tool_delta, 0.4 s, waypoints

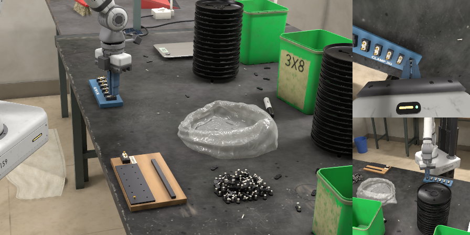R -170 581 1449, -1 100 0, 74 0 -68, 4. Camera 1385, 1 42 91, 100 -3 0

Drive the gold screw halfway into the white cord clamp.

R500500500500500486515
